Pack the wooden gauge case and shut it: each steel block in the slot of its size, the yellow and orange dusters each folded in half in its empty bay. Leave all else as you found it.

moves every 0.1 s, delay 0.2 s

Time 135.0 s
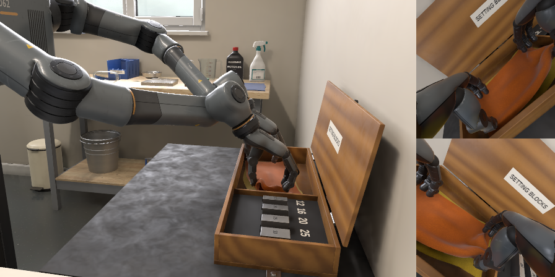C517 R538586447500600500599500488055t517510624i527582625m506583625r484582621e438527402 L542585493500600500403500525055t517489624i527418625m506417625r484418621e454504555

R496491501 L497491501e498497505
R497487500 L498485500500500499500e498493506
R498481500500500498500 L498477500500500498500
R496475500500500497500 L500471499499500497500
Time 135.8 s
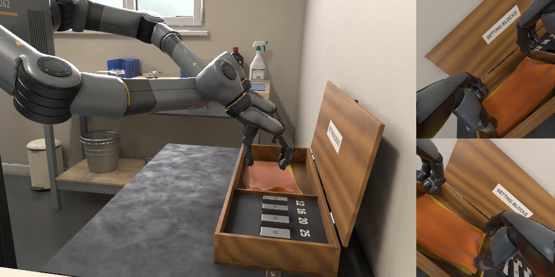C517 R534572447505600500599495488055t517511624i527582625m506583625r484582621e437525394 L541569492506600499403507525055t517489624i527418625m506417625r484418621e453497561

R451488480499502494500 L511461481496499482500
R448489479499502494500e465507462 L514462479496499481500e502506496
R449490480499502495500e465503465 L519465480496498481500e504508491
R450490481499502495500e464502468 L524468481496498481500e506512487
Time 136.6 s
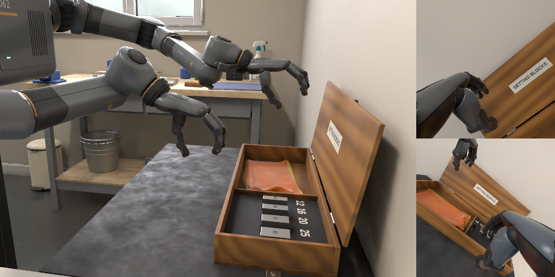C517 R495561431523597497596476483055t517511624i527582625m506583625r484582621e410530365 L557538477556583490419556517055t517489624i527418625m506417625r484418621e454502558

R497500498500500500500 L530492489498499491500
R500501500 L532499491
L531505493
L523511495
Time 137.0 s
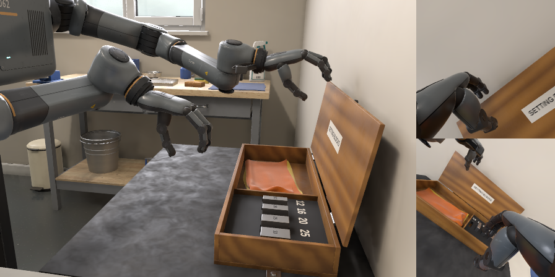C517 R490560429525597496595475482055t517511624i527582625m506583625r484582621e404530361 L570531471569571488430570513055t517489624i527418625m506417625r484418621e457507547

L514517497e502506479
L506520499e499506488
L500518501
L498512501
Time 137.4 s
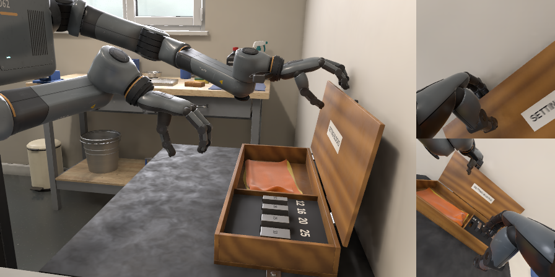C517 R490560429525597496595475483055t517511624i527582625m506583625r484582621e404530361 L579537469569571488430570513055t517489624i527418625m506417625r484418621e459509536

hold
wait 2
Rt500499500i500502500m500498500
Rt500494500i501508501m500487495r501493498
Rt500486500i502516501m500468477r502476488 L500500500
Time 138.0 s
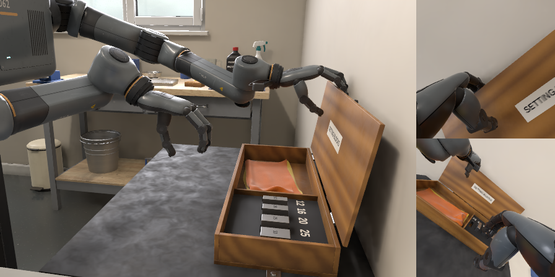C517 R490560429525597496595475483055t517511624i527582625m506583625r484582621e404530361 L578541469569571488430570513056t517489624i527417625m506417625r484418621e459512534

Rt500482499i501517500m500465459r503461466
Rt500483498i501514498m500477458r502467453 Li500502500
Rt500489498i501508498m500492474
Rr500496482
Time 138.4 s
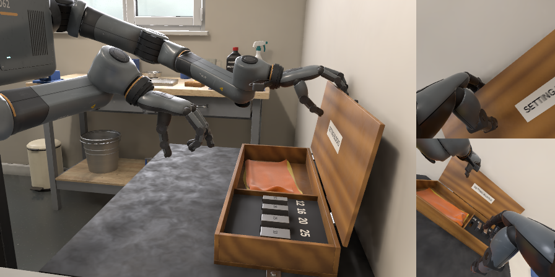C517 R490560429525597496595475483060t517498624i528598626m506552602r486557607e404530361 L578541469569571488430570513056t517489624i527417625m506417625r484418621e459512534

Rm500499497r500499493
Rr500500495
Rm500500499
R500499497499498500500t500511502i499494502 L501500508t500494500i500501500m500506500r501506500
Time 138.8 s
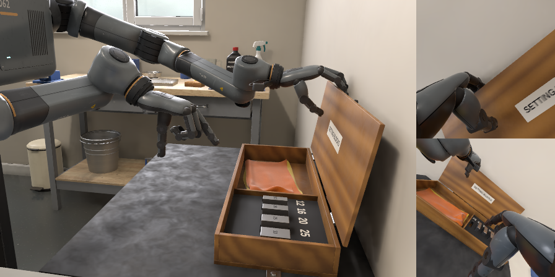C517 R490560429525597496595475483071t517487622i529606624m506544576r487540570e404530361 L578541469569571488430570513055t517489624i527417625m506417625r484418621e459512534

R499497493497494500500i499489502 L503500521t500489500i500501500m500511500r501511500
R498496490496489501500t500511501i499488501 L506500534t500488500i500501500m500512500r501512500
R497495486494486501500t500511500i499489500 L507499542t500497500m500503500r500503500
R497494484493484501500t500510500i499491499 L499499539499500498500t500495499i499507500m500500499r500501500e492500528
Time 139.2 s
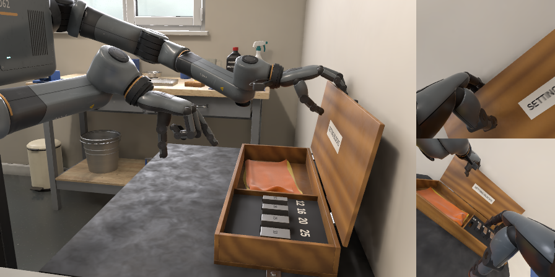C517 R490559428525597495596475487060t517495624i528600625m506544575r487540567e403528359 L579541473569571488430570513048t517485624i527417625m506423625r485423621e458512536

R496494483494483501500t500503500i500498500 L483498529498500495500t501486497i499513499m500503499r500502500e487503536
R496493483494483501500t500512500i499488500m500500498r500500498 L469499519499500494500t502476493i499517497m500507498r500504499e481506540
R496493483493483501500t500502500i500497500m500501500r500501500 L461500511499501494500t502479493i499514497r500504499e480506537
R497493483493483501500t500507500i499493500m500500499r500500499 L459504508499500495500t501486496i499511498m500507499r500503499e479506533
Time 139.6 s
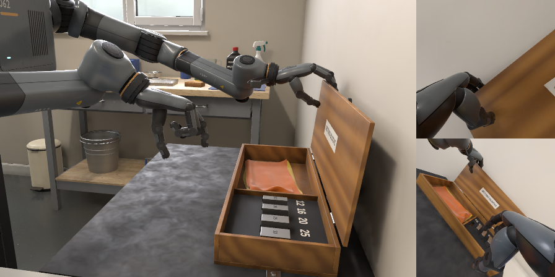C517 R489557421525597492596476512043t517506624i527588625m506544575r487540567e397517351 L578540488572569487432573512033t517475623i526424625m506428624r485427621e455512549

R497494483494483501500t500497500i500503500m500500501r500500501 L460508507499500496500t500495500e479506528
R497494483494483501500 L462512506499500497500t500500501i500504500r500501500e479507524
R497494483493483501500 L463516506499500497500t499502502i500501501m500503501r500500501e480507520
R497494484493483501500 L465520506499500497500t499504502i500499501m500502501r500499501e482508516
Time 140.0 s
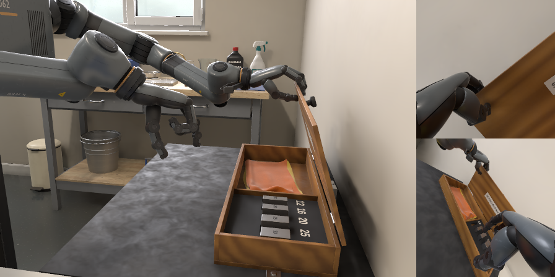C517 R487554414526596489590480538035t517511624i527582625m506544574r487540566e391503345 L561542493576563486438577512006t518459619i525437622m506436623r485432620e446515563

R497493483494483501500 L467524505499500497500t500504502i500498501m500501501
R497494483494483501500 L470529505500500498500t499512503i500495502m500494501r500501500
R497494483493484501500 L473531504500500498500t500514502i500495501m500493501
R498495487495488501500 L481525503t500512502
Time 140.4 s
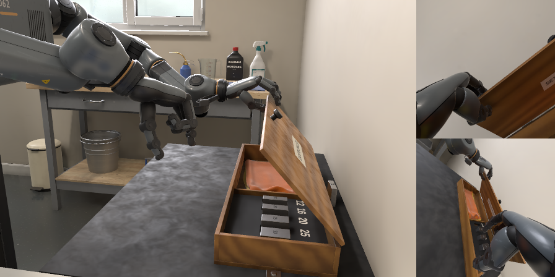C517 R486552407528595486577486562039t517508624i527585625m506544575r487540567e387489343 L546550495579560486441580511010t517464622i525437623m506439624r485431621e438518571

L491513501t500507500
Lt500501500r500499500
Lt500498499
R500500500500500500500 L499500500t500496499
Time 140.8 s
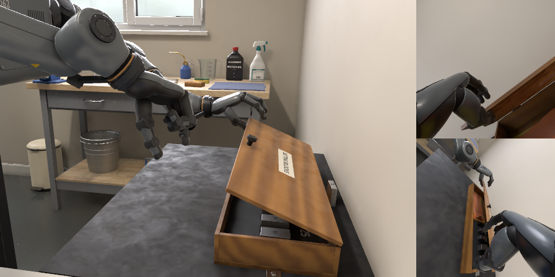C517 R485550402529594485565492576039t517508624i527585625m506544575r487540567e385481343 L538560497580558486443581510032t517481625i525432624m506432625r486432621e433522572

R499499498499498500500 L496505500t500494499
R499498496499497500500 L493511501500500499500t500494499
R499497495499496499500 L491516502t500493499
R500497495498496499500 L491517502
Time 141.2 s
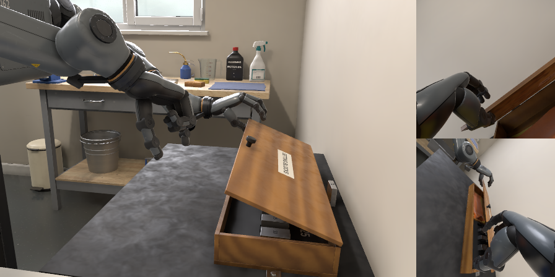C517 R485550402529594485564492576039t517508624i527585625m506544575r487540567e385480343 L537561497580558486443581511032t517480624i525432624m506432625r485431621e433523572

R500499497499497500500 L492516501500501500500t500494500
L494514501t500495500
L496510501t500495500
hold
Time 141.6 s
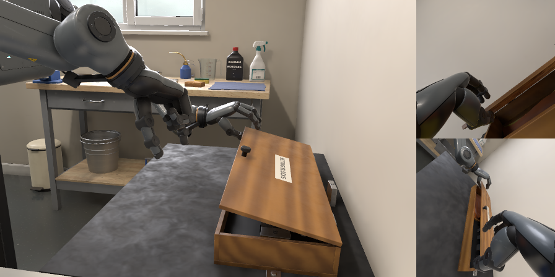C517 R485549400531594485560493580039t517508624i527585625m506544575r487540567e384479343 L534568497581557485444582511027t517476623i525432624m506432625r485431621e431526572

R499499500
hold
hold
hold
Lt500498499
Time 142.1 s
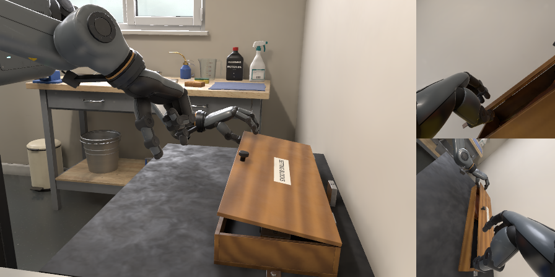C517 R485549400531594485560493580039t517508624i527585625m506544575r487540567e384478343 L533571498580557485444582511025t517474624i525432624m506432625r485431621e431527571

hold
hold
L500499500
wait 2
L499499499t501498500
R500499501 L499499498 B501500502
R501499502 L499499497 B501500504
R502500504499499500500 L498500497 B502500507
R502500504 L498500496500501500500 B503500509
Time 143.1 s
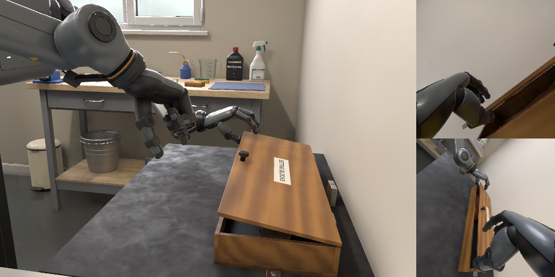C517 R486549400531594485560493580039t517508624i527585625m506544575r487540567e384478343 L533571498581557485444582511027t517475624i525432624m506432625r485431621e431527571

R502500505500499500500 L497500495 B504500512
R503500505 L497499493500502500500 B504500514
R502500505500499500500 L497499490500502500500 B505500516
R502500505 L497499486500502500500t499497500e505500496 B505500517
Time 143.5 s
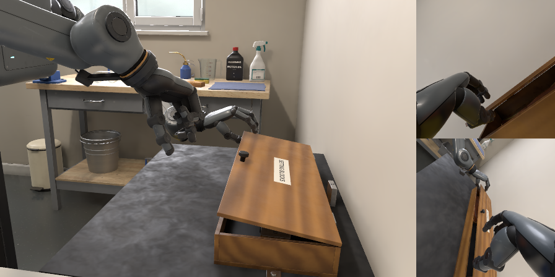C517 R490549405531594486556493582039t517508624i527585625m506544575r487540567e390480343 L532571500581557487443582510026t518475624i525432624m506432625r485431621e430527572

R502500504500499500500 L497500484500503500500 B506500519
R501500503 L496500482500504500500 B506500520
R501499503500499500500 L497499480500504500500 B507500521
R501499503 L497499479500504500500t499498499 B507500522
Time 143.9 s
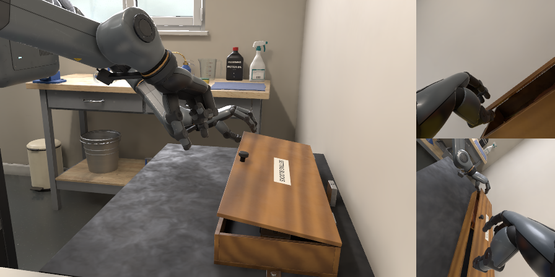C517 R496549414532594488551494586039t517508624i527585625m506544575r487540567e401481345 L532571502581557488444582509026t517474624i525432624m506432625r485431621e428528574

R501500503500499500500 L496499478500504500500 B508500523
L496500477500504500500 B508500524
R500500502 L496500475500505500500 B508500524
R500499501 L497500475500505501500e508502492 B507500524
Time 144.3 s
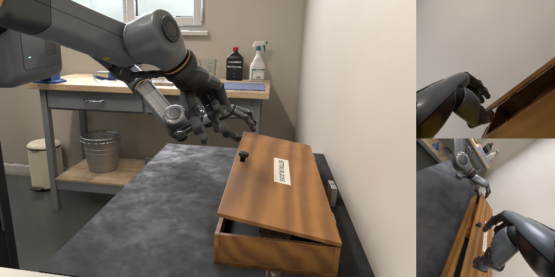C517 R504549424533594491544494590039t517508624i527585625m506544575r487540567e413482348 L532570504581557488444582509026t517475624i525432624m506432625r485431621e426530575

L497499474500505501500e508501492 B507500524
L497499474500505500500e507503491 B508500523
R499500499 L497499474500504500500e507504490 B508500522
L497499475500504500500 B507500521
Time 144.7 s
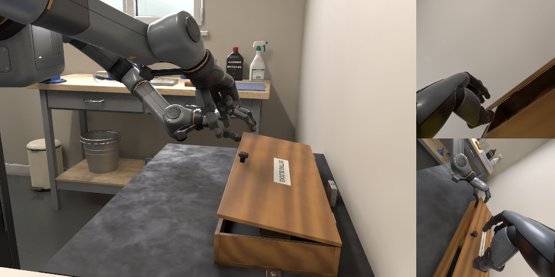C517 R510549434533594493537494593039t517508624i527585625m506544575r487540567e425482352 L532571504581558488443582509026t517475624i525432624m506432625r485431621e425531575

R500500498 L497499475500505500500 B506500520
R499499497 L498499476499505500500 B506500519
R499499497 L498499477499504500500 B506500517
R499500497500501500500 L499499479500504500500t501497500 B505500515
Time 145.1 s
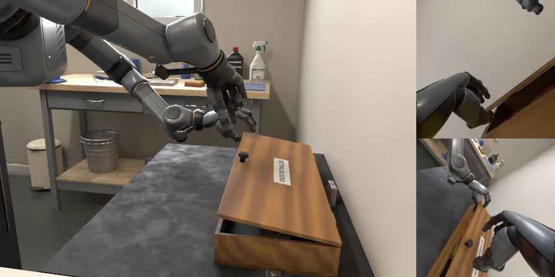C517 R515549443534594495531494595039t517508624i527585625m506544575r487540567e436482355 L532571503581557488443582509026t516475623i525432624m506432625r485431621e424533575

R499500496 L499499480500504500500t502497500 B504500514
R498500495 L499499483500503500500 B504500512
R498500496500501500500 L499499485500502500500 B503500509
R499500495500502500500 L500499487500502500500t502496499 B502500506
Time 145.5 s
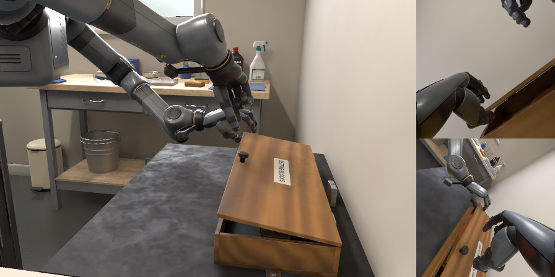C517 R518549448534594496528494596039t517508624i527585625m506544575r487540567e443481358 L532571502581557487443582509027t516475624i525432624m506432625r485431621e424534574

R499500494 L500499488500502500500e506498496 B501500504
R498499494 L500499491500502500500
R498500495500501500500 L501499494t501496499
R498500496 L500499495500501500500
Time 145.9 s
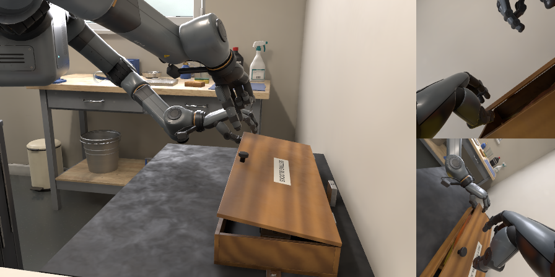C517 R519549449534594496528494596039t517508624i527585625m506544575r487540567e445480360 L532571499581557486444582510027t517475623i525432624m506432625r485431621e425535573

R499499497 L500499497
Lt501496500
hold
R500500500
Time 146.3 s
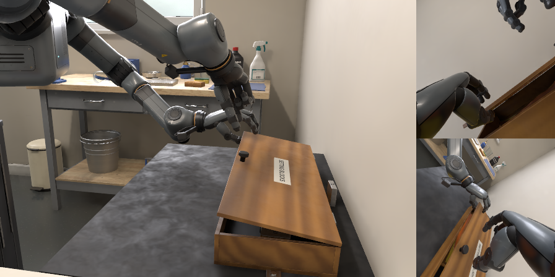C517 R518549447534594496529494596039t517508624i527585625m506544575r487540567e443479359 L533571498581557485444582510026t517474623i525432624m506432625r485431621e426535572

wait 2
R513502500
R529504500
R543506501 Lt500497499
R551508501
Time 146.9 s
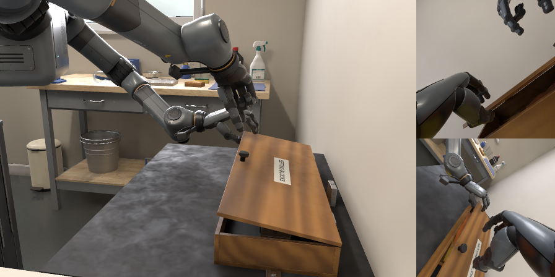C517 R522550447534594496529494596039t517508624i527585625m506544575r487540567e444480359 L532571498581557485444582510026t517474624i525432624m506432625r485431621e426535572

R553509500 L500500500
R553509500
R549513499
R543517498 Lt501498500
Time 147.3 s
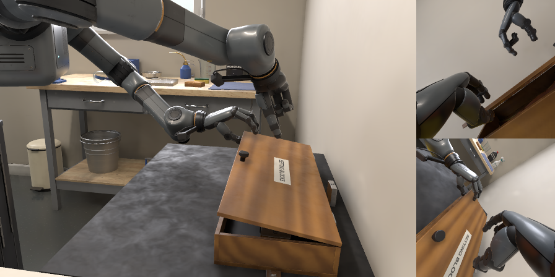C517 R544554447533594496528494596039t517508624i527585625m506544575r487540567e456489366 L533571498581557485444582510025t517474623i525432624m506432625r485431621e426535572

R536520497
R530521496
R526523496 Lt500498500
R523525496
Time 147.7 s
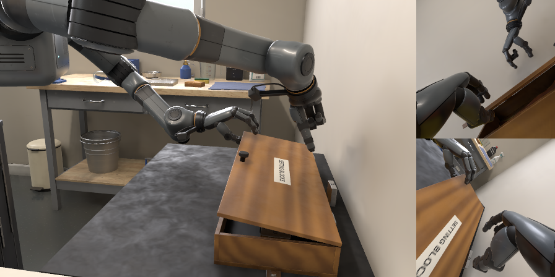C517 R561562447533594497528494596039t517508624i527585625m506544575r487540567e467497377 L533571498581557485444582510026t517474624i525432624m506432625r485431621e426535572

R520524496e510512520
R516520496
R510511498
R503503499
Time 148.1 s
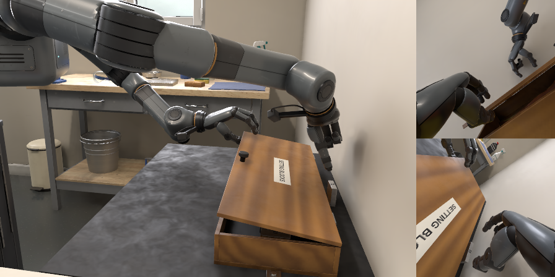C517 R571572445533594497528493596039t517508624i527585625m506544575r487540567e472504386 L533571498581557485444582510026t517475624i525432624m506432625r485431621e426535572

hold
hold
hold
hold
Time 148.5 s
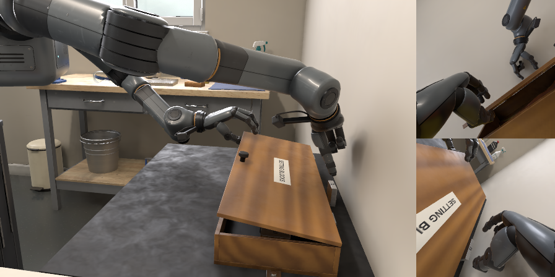C517 R572574445533594497528493596039t517508624i527585625m506544575r487540567e474506389 L533571498581557485444582510026t517475624i525432624m506432625r485431621e426535572

R501508498500500498500
R503516495499499497500 Lt500497499
R503519495499499498500
R503517496500499498500
R502515498
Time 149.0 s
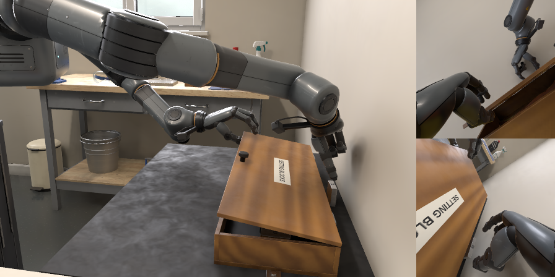C517 R573577444536593496527493596039t517508624i527585625m506544575r487540567e473508390 L533571498581557485444582510026t517475624i525432624m506432625r485431621e426535572

R501513499
R501512499
R501511499
R500507500 Lt499497500
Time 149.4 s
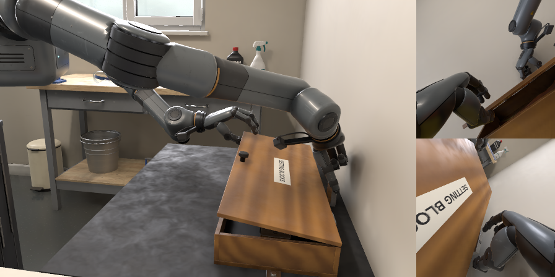C517 R574584443537593497526493596039t517508624i527585625m506544575r487540567e474511393 L533571498581557485444582510026t517475623i525432624m506432625r485431621e426535572

hold
R500499500
hold
Lt500497499
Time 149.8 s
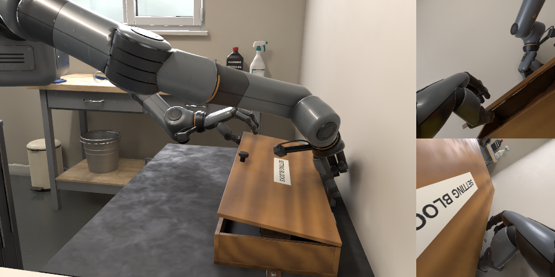C517 R575587443537593497526493596039t517508624i527585625m506544575r487540567e474513395 L533571498581557485444582510026t516475624i525432624m506432625r485431621e426535572

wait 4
R500499501 Lt501497500
hold
hold
hold
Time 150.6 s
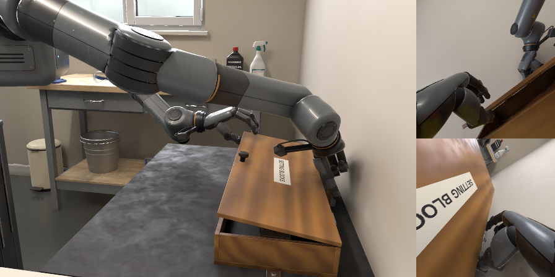C517 R575587443537593497526493596039t517508624i527585625m506544575r487540567e474513395 L533571498581557485444582510026t516475623i525432624m506432625r485431621e426535572

Rt500504500i500496500
Rt500510500i499491500
Rt500510500i499489500 Lt500497499
Rt500509500i500501500
Rt500499500i500499500
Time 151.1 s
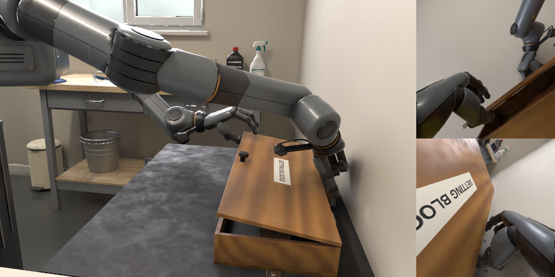C517 R575587443537593497526493596034t517512624i527581625m506544575r487540567e474513395 L533571498581557485444582510026t517475624i525432624m506432625r485431621e426535572

Rt501506499i499488498m500500499r500500499
Rt501515497i498476495m500500497r500500497
Rt502525494i498470491
R499494499i498474492m500500497r500500497
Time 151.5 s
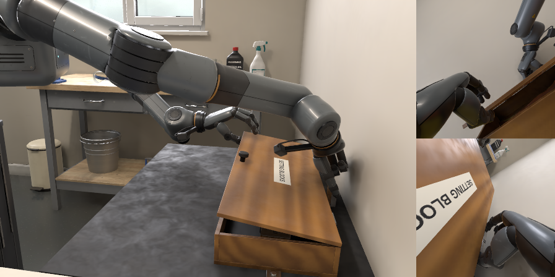C517 R575587443537593497526493596029t517516624i526579625m506544575r487540567e474513395 L533571498581557485444582510026t517474623i525432624m506432625r485431621e426535572

R498484500t504529493i498472492m500500497r500500497
R497475500i498473492m500500497r500500497e499485487
R496469501m500500497r500500497e499482485 Lt500497500
R493465501e498481483
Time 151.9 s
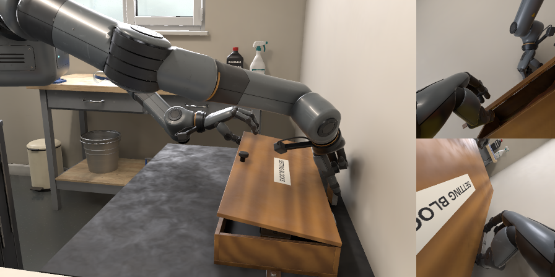C517 R575584443537593497526493596027t514516623i526575625m506544571r487540563e474512393 L533571498581557485444582510026t517474623i525432624m506432625r485431621e426535572

R490462501t506528494m500500497r500501497
R486461499500504500500
R480466497500510500500
R474471496501515500500t506528493m500500497r500501498
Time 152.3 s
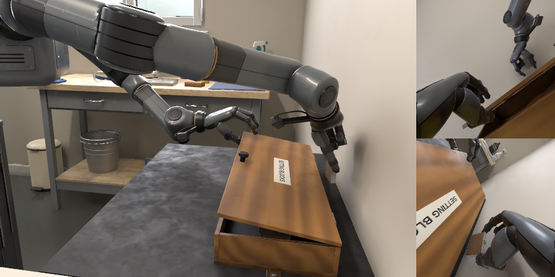C517 R572570443537593496526493596027t514516624i526575625m506544568r487541559e472504386 L533571498581557485444582510026t517475624i525432624m506432625r485431621e426535572

R469474496501517501500
R466478495501518501500
R465482495501518500500
R463487495501518500500
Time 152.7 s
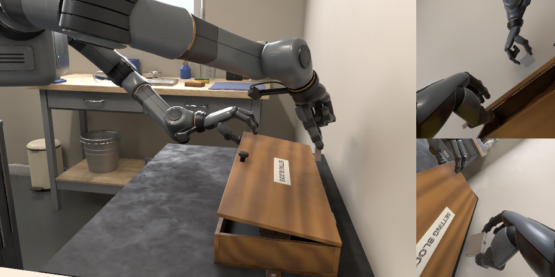C517 R562557441536593489545494589027t515516624i526575625m506544564r487542557e464495374 L533571498581557485444582510026t517475624i525432624m506432625r485431621e426535572

R462491494501518501500
R462495494500518501500
R461498494500518500500
R460499494500518500500
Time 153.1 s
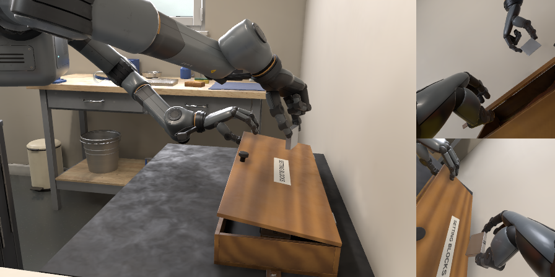C517 R546551438532593480567493574027t515516623i526575625m506544564r487542556e454492365 L533571498581557485444582510026t517475624i525432624m506432625r485431621e426535572

R460500493500519501500e489492492
R460500493500519501500
R460500493500518501500 Lt500497499
R466500494500515501500
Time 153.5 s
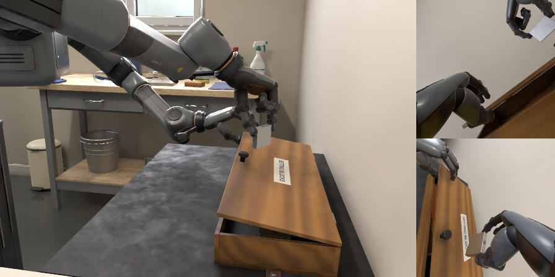C517 R529550435526593473584492553027t515516623i526575625m506544564r487542556e448489361 L533571498581557485444582510026t517475624i525432624m506432625r485431621e426535572

R476501496499511501500
R484501497499508501500
R486501499499507501500e499515500 Le500500499
R486501505e494548501
